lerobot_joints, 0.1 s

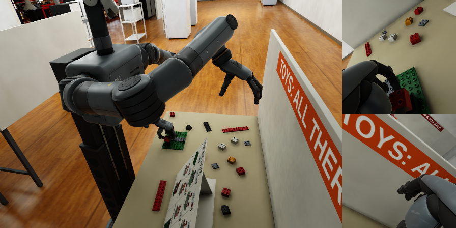R joints 94 42 -63 95 -114 91 -109, 537 51 1238, 0 0 -100, 100 0 0, 96, tips 17 -13 122, 29 106 123, 6 107 125, -18 107 121. L joints 5 72 -108 126 -45 -80 139, 147 224 806, -1 -2 -100, -93 -36 1, 15, tips 16 -25 108, 26 -66 109, 6 -45 63, -13 -42 57. Torso joints 767. Base. Camera 590 -631 1606, -36 76 -55, 92 37 -9
{"right_j1.pos": 94.0, "right_j2.pos": 41.9, "right_j3.pos": -62.6, "right_j4.pos": 94.9, "right_j5.pos": -113.6, "right_j6.pos": 90.6, "right_j7.pos": -109.4, "right_grip.pos": 100, "right_thumb_x.pos": 16.8, "right_thumb_y.pos": -12.7, "right_thumb_z.pos": 121.9, "right_index_x.pos": 29.1, "right_index_y.pos": 106.0, "right_index_z.pos": 123.5, "right_middle_x.pos": 5.6, "right_middle_y.pos": 107.0, "right_middle_z.pos": 124.6, "right_ring_x.pos": -18.0, "right_ring_y.pos": 106.8, "right_ring_z.pos": 121.1, "left_j1.pos": 5.0, "left_j2.pos": 71.9, "left_j3.pos": -108.5, "left_j4.pos": 126.0, "left_j5.pos": -44.6, "left_j6.pos": -80.1, "left_j7.pos": 139.4, "left_grip.pos": 15, "left_thumb_x.pos": 16.5, "left_thumb_y.pos": -24.6, "left_thumb_z.pos": 107.7, "left_index_x.pos": 25.7, "left_index_y.pos": -66.4, "left_index_z.pos": 109.4, "left_middle_x.pos": 5.6, "left_middle_y.pos": -45.4, "left_middle_z.pos": 63.1, "left_ring_x.pos": -13.5, "left_ring_y.pos": -41.9, "left_ring_z.pos": 56.7, "t1.pos": 766.9, "forward.pos": 0.0, "left.pos": 0.0, "turn_left.pos": 0.0}

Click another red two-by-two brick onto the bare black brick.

{"right_j1.pos": 94.0, "right_j2.pos": 41.9, "right_j3.pos": -62.6, "right_j4.pos": 94.9, "right_j5.pos": -113.5, "right_j6.pos": 90.6, "right_j7.pos": -109.4, "right_grip.pos": 100, "right_thumb_x.pos": 16.8, "right_thumb_y.pos": -12.7, "right_thumb_z.pos": 121.9, "right_index_x.pos": 29.1, "right_index_y.pos": 105.9, "right_index_z.pos": 123.5, "right_middle_x.pos": 5.6, "right_middle_y.pos": 107.0, "right_middle_z.pos": 124.6, "right_ring_x.pos": -18.0, "right_ring_y.pos": 106.8, "right_ring_z.pos": 121.1, "left_j1.pos": 4.7, "left_j2.pos": 71.1, "left_j3.pos": -108.2, "left_j4.pos": 125.1, "left_j5.pos": -44.6, "left_j6.pos": -80.8, "left_j7.pos": 139.8, "left_grip.pos": 0, "left_thumb_x.pos": 19.0, "left_thumb_y.pos": -39.9, "left_thumb_z.pos": 102.2, "left_index_x.pos": 24.7, "left_index_y.pos": -50.3, "left_index_z.pos": 100.8, "left_middle_x.pos": 5.6, "left_middle_y.pos": -45.4, "left_middle_z.pos": 63.0, "left_ring_x.pos": -13.2, "left_ring_y.pos": -41.1, "left_ring_z.pos": 57.3, "t1.pos": 766.8, "forward.pos": 0.0, "left.pos": 0.0, "turn_left.pos": 0.0}
